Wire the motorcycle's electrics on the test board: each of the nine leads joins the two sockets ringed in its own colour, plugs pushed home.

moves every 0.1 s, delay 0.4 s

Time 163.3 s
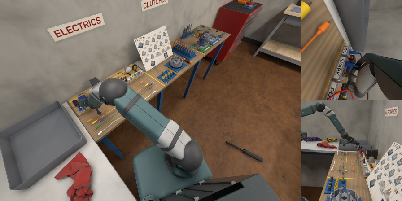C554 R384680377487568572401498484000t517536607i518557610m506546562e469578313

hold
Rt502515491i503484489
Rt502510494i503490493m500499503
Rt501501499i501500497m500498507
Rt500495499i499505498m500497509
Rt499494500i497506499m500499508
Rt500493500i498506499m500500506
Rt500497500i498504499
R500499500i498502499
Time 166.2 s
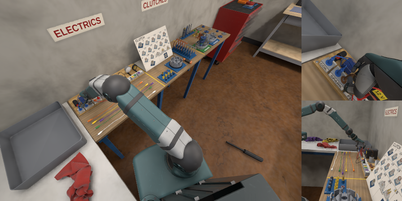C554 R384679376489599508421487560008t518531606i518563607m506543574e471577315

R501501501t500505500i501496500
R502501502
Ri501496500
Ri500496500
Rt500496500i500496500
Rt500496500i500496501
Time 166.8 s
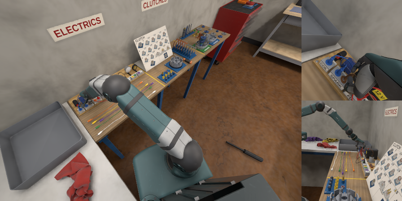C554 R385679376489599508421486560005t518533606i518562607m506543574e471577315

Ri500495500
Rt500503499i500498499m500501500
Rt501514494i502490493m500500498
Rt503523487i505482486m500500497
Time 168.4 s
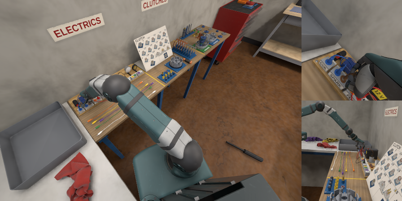C554 R385679376489599508421486560000t518536607i518557610m507544566e471577316

R502513499
R502513500
R501514500
R501515500499500499500
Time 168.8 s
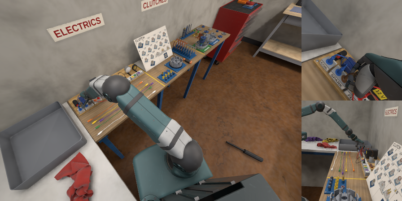C554 R385680376489599509421486560000t518537607i518557610m507545564e471578316

hold
hold
R501511500
R501508500
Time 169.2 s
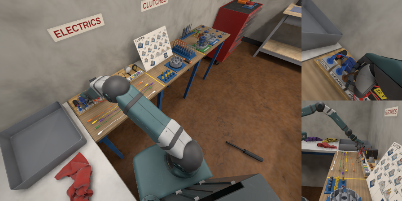C554 R384681377488599509421485560000t518537606i518557609m507545563e470578316

hold
hold
R501506500t504526481i507473478
R501503500t502515491i503484488m500499504
R501502500t500500498i500500496m500500507
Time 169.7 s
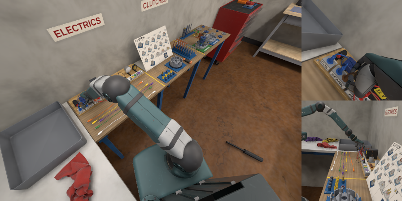C554 R385681376488599509421485560000t518537606i518557609m507545563e470578316

R501499500t500494500i499506498m500499510
R501487499t500493501i499507499m500499509
R503473499t500493501i499506500m499500505
R509462496t500498500i500502500m499500504
R518460493500501500500m500500501
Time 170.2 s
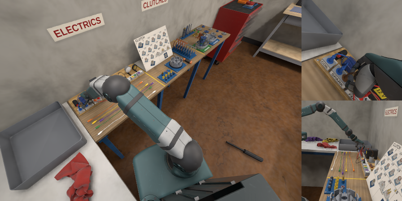C554 R385681376489599508421486560000t518537606i519558608m507544568e471578316

R535476494500503500500m500500499
R551495500500505500500i500499500
R549504522500508500500m500500499
R540504545499510499500
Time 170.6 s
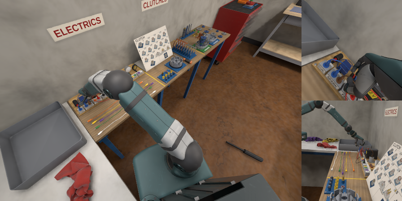C554 R388668375489599509421486560009t518530606i518564607m506543575e475570313

R530503555499510499500
R524502555500509500500
R520501548500508500500
R517501540500506500500
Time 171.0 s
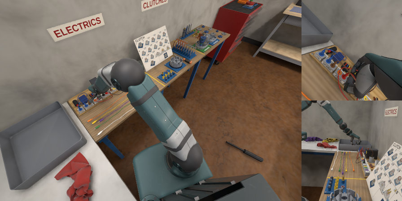C554 R407665380489599510427485567008t518531606i518563607m506543574e484559312

R514502531501504500500
R510503522501503500500
R506501513
hold
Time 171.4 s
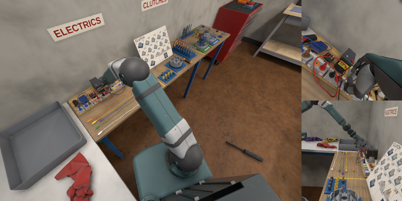C554 R417666401491599510437487576008t518531606i518563607m506543574e488564321

hold
hold
hold
R500504500
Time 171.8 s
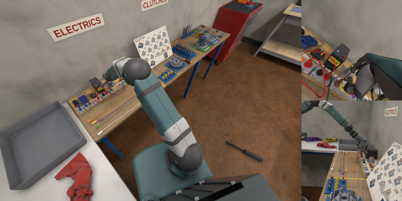C554 R420667409492599511440486578008t518531606i518563607m506543574e489568325

R500508500
R500512501
R499515501
R499516501
R499516501
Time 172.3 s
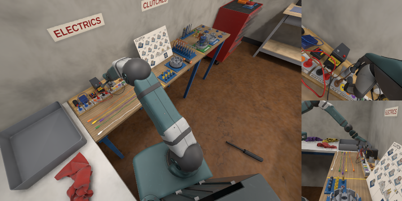C554 R420668409492599511439486578008t518531606i518563607m506543574e489568326

R500515501
R500512501i500499500
R500509500
R500507500
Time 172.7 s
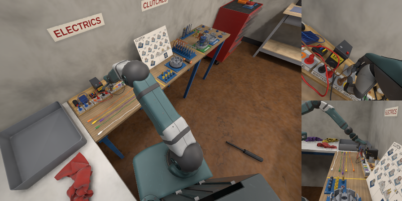C554 R420674409492599511439486578008t518531606i518564608m506543574e487572327

R500504500i500498500
hold
Ri500498501
hold
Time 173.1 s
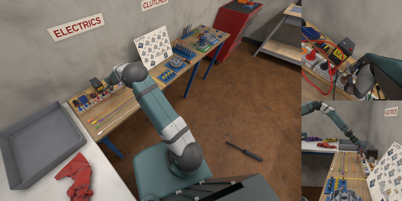C554 R420679410492599511440486578008t518531606i518564608m506543574e486575329

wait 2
R500501499t500505500i501494500
R500502499
hold
Rt500502499i500496498
Rt501511494i502488493m500500498
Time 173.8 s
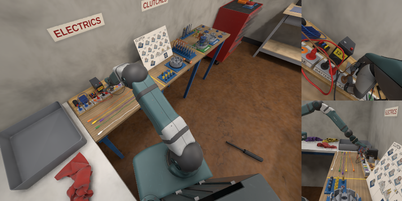C554 R420679410492599511440486578007t518531606i518562608m506543574e486576329

Rt503521487i505480486m500500497
Rt504528480i506475480m500500497
Ri506476481m500500497
Rm500500497
Ri506475481m500500497
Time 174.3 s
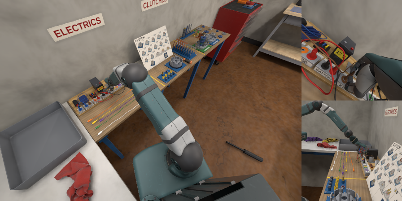C554 R419680410492599511439486578002t517533606i518558608m506543574e486576329

R501501500t507528479m500500497
Rt507529478i506476482m500500497
Rt507529477m500500497
Rt507530476i506476481m500500497
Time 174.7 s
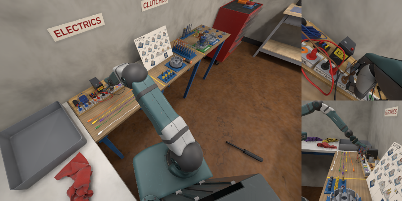C554 R420679410492599511439487578000t515535606i519556606m506543570e486576329

hold
R498503501
Rt507531475i506475481m500501498
R498505500
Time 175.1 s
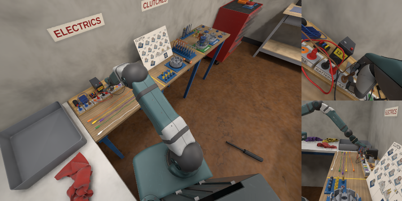C554 R420679410492599511439486578000t515535608i519554606m506543566e486575329

R499507500
R499510500
R500513500t508532473m500501500
R500516500
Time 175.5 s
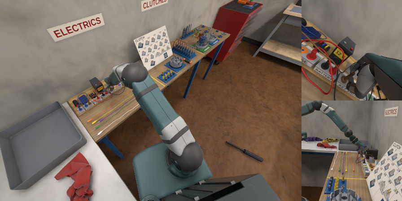C554 R419679410492599511439487578000t514535608i519554606m506544564e486575329

R500518500
R500519500
R500519500
R500518500
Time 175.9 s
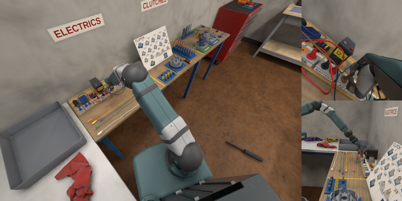C554 R419679410492599512439486578000t514535609i519554606m506545563e485576330

hold
R501514500
R501511500
R501510500
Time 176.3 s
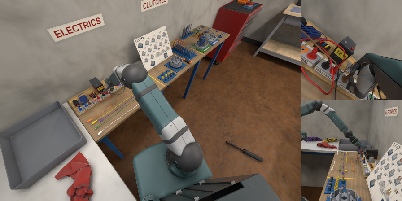C554 R419680410491599512439485578000t514535608i519554606m506545563e485577330

hold
hold
R500507500t508530476i506476482
R500504500t506521485i503485490m500499504
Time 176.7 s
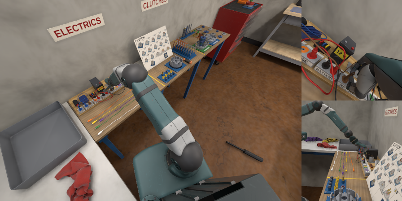C554 R419680410492599511439486578000t514535608i519554606m506545563e486576330

R501502500t504505495i500501499m500500507
R501499499t504496498i499509501m500499510
R501487499t504495499i498510502m500499507
R502473498t502494500i498509502
R504461490499502502500t500498500i499504500m500500502
R507460478497503503500i500501500
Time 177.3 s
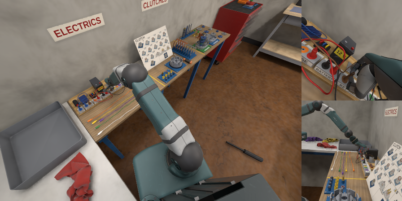C554 R420680410492599511439487578000t514535608i519554606m506544566e486576329

R511477459496504504500i500498500
R511498443494504506500
R501506435492504508500
R489506432491503508500
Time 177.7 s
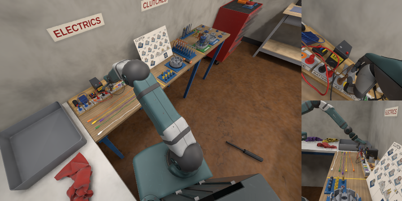C554 R421670408491599511440486579009t518530606i517565608m506543573e489568326

R481505433490502508500
R476505435490502508500
R476512439491500507500
R478519446492499505500
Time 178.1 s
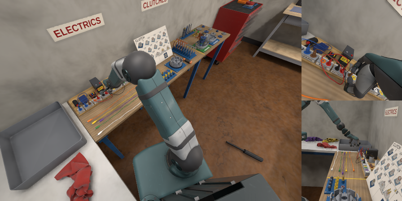C554 R423665385482598504447487584008t517531606i518563608m506544574e492555315

R483527458493500504500
R488530471495500503500
R492528482
R496522490499499501500
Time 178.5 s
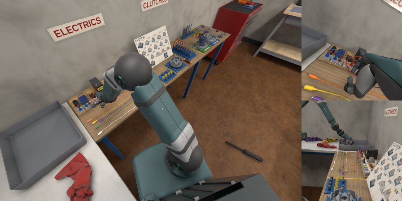C554 R414668358470595491449492586008t517531606i518563608m506544574e488551305

R498513495
hold
R500500500
hold
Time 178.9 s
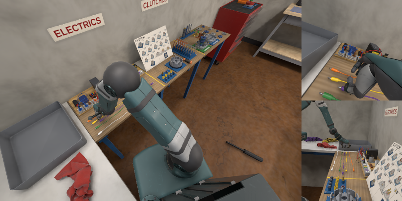C554 R408680344466593484449496586008t517531606i518563608m506544574e480557304

hold
R491508497500498500500
R483517493500497500500
R482523492500497500500
R485523494500498500500
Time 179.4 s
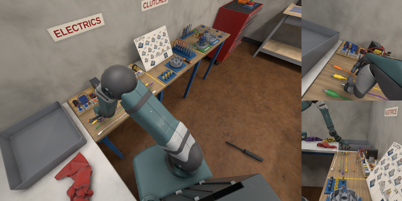C554 R408683343466593484449496586008t517531606i518563608m506544574e478559305

R492519496
R497515498500499500500
R499509500
hold
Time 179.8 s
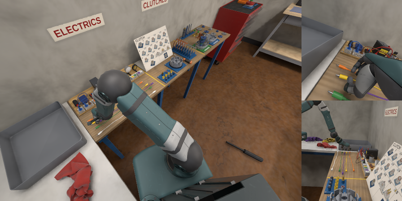C554 R402689341467593483446496584008t517531606i518563608m506544574e474565306

hold
hold
Rt500502501i501496500
Rt500504501i501495500
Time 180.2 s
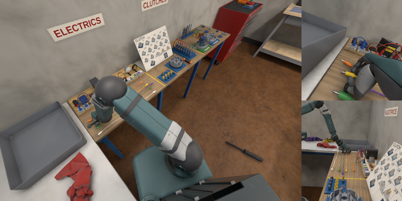C554 R400696340467593482445497583008t518531606i518563608m506544574e470570307

Ri501494500
Ri500494499
Ri500499499
Rt500504497i501494496m500500499
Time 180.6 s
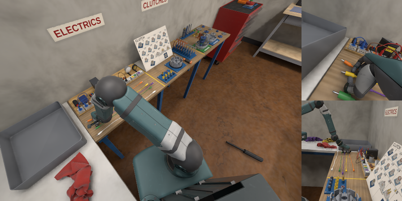C554 R400696340467593482445496583007t518531606i518563608m506544574e470570307

Rt501513493i503487492m500500497
Rt502519488i504481487
Rt502519489i504482488m500500497
Ri504482488m500500497
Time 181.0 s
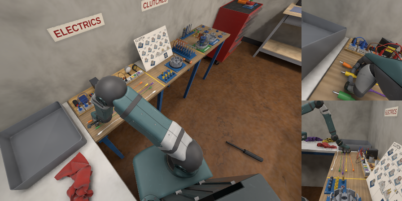C554 R400695340467593482445496583002t518534607i518557608m507544574e470570307

Rm500500497
Rt501519488i504481488m500500497
Rm500500497
hold
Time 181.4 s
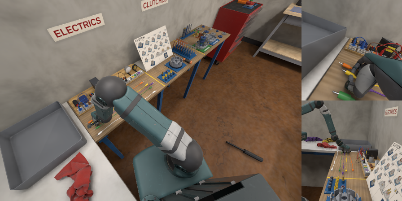C554 R400696340467593482445496583000t519535605i519556607m507544571e470571307

Rt501520488i504481487m500500497
hold
hold
R500488500500500500500t502520487m500501498
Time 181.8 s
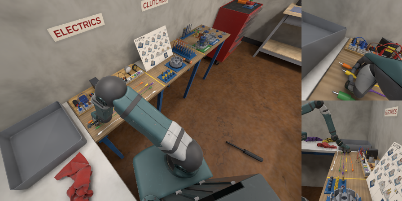C554 R400696340467593482445496583000t519536606i519556607m507544567e470571307

R501474500502498500500
R503458502509492499500t502519489i504481488
R505448505517486498500t501515492i503485491m500501499
R509446514524482496500t500511494i502488493m500501498
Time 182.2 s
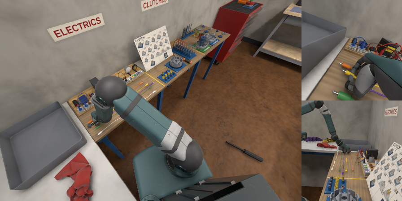C554 R400696340467593482445496583000t519536606i519556608m507544564e470570307

R515450524529481494500t501513493i503487492m500500499
R520463534532482493500t500512493i502488492
R523478542534484492500t500511494i501489493
R524490545534486490500t501513492i503487492m500500501
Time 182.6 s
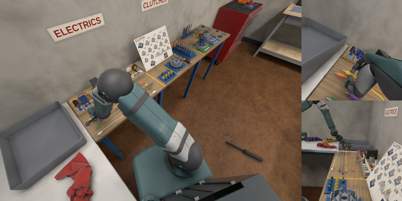C554 R401679342470595492436486575000t519536606i519555608m507545563e477559303

R524496546534488489500t501515491i502485490
R525499546535490487500t502517489i503484489
R525501547535491486500t502519488i504482487
R523501549535493484500i504483488
